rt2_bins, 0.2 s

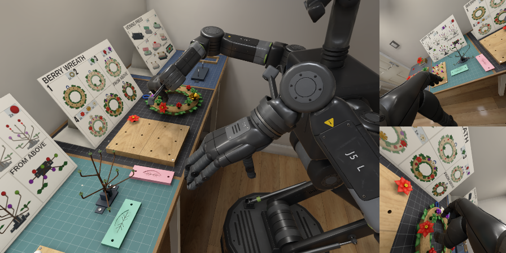R 561 -245 100, -17 -46 -87, 76 -62 18, 24, tips 15 20 124, 15 74 125, 6 43 74, -10 40 66, -22 39 60. L 401 338 271, 0 0 -100, -100 0 0, 96, tips 15 12 123, 21 -106 124, 4 -106 125, -13 -107 122, -28 -104 102. Base. Camera 480 663 633, -4 -80 -61, -100 4 2

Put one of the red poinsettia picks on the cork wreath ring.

0 130 132 125 119 131 100 192 128 128 128 128 128 128 128 128 128 128 128 128 128 128 128 128 128 128 128 128 128 0 128 128 128 128 128 128 128 128 128 128 128 128 128 128 128 128 128 128
